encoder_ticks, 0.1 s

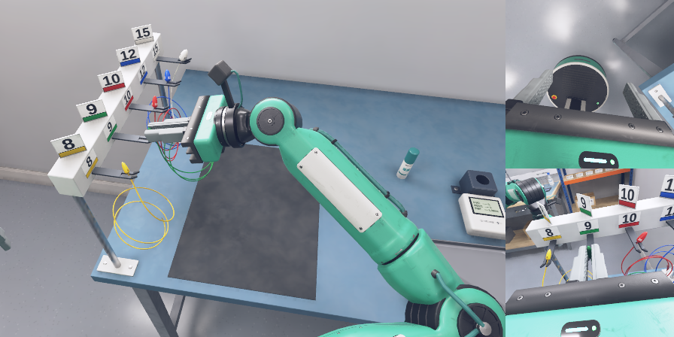R joints 83 102 -60 118 149 -48 -45, 462 -393 302, 58 77 -26, 80 -60 1, 7. L joints 101 16 -85 101 102 -96 86, 501 -25 120, 0 0 -100, 0 -100 0, 110. Torso joints 472. Camera 0 -321 733, 56 -32 -76, -47 -88 2
2992,3212,1371,3395,3748,1496,1533,7,3199,2232,1082,3197,3210,957,3025,110,472

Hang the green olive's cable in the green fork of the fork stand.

2985,3194,1379,3399,3729,1512,1553,0,3199,2232,1082,3197,3210,957,3025,110,472
